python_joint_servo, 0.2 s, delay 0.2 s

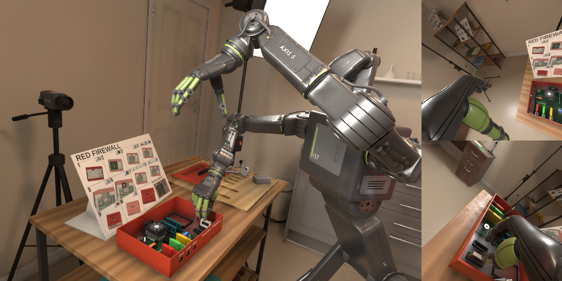R joints 79 45 -103 108 51 -34 35, 481 -83 74, 8 8 -99, 68 72 11, 20, tips 16 26 126, 24 61 126, 6 61 125, -10 40 66, -21 39 59. L joints 111 23 -69 72 71 -99 45, 578 121 478, 0 0 -100, -100 0 0, 96, tips 15 12 123, 21 -106 124, 4 -106 125, -13 -107 122, -28 -104 102. Torso joints 441. Base. Camera 708 723 568, -25 -93 -25, -97 23 11
right.servo_j([1.376, 0.786, -1.798, 1.886, 0.886, -0.590, 0.614])
right.gripper.move(0.020)
right.move_thumb(0.016, 0.026, 0.126)
right.move_index(0.024, 0.061, 0.126)
right.move_middle(0.006, 0.061, 0.125)
right.move_ring(-0.010, 0.040, 0.066)
right.move_little(-0.021, 0.039, 0.059)
left.servo_j([1.938, 0.405, -1.211, 1.257, 1.247, -1.719, 0.781])
left.gripper.move(0.096)
left.move_thumb(0.015, 0.012, 0.123)
left.move_index(0.021, -0.106, 0.124)
left.move_middle(0.004, -0.106, 0.125)
left.move_ring(-0.013, -0.107, 0.122)
left.move_little(-0.028, -0.104, 0.102)
torso.move(0.441)
base.move(0.000, 0.000, 0.000)

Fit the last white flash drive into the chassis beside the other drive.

right.servo_j([1.427, 0.800, -1.787, 1.920, 0.950, -0.625, 0.592])
right.gripper.move(0.014)
right.move_thumb(0.015, 0.032, 0.124)
right.move_index(0.023, 0.061, 0.126)
left.servo_j([1.937, 0.405, -1.211, 1.257, 1.246, -1.718, 0.781])
